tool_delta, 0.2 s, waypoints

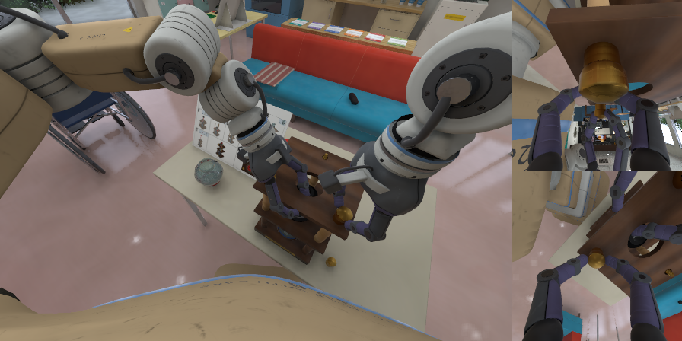R 156 294 122, 0 100 0, -18 0 98, 24, tips 0 -21 146, 0 20 146. L 87 326 160, 54 77 -35, 55 0 83, 32, tips 0 23 146, 0 -26 146. Base. Head 4 54. Camera 634, 0 81 58, 100 0 0

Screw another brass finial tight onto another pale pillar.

R500500501500500500482t500522491i500471486 L500500500500500500485t500478492i500534485 B500500500 E500500
